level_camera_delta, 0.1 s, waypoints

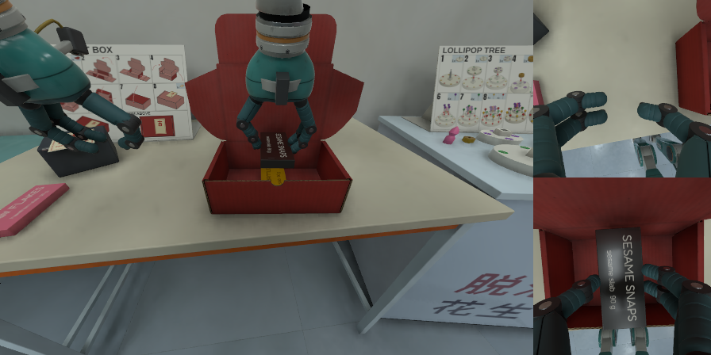R 17 134 305, -1 95 32, 100 0 1, 49, tips 0 -35 145, 12 32 146, -12 32 146. L -240 121 258, 4 93 37, 100 -1 -9, 32, tips 0 26 130, 12 -24 130, -12 -24 131. Base. Head 0 35. Camera 243, 0 57 82, 100 0 0

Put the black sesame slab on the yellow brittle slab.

R500522500500501500486t500515497i500486497m500488498 L500500501500500500501t500500499i500500500m500500500 B500500500 E496497
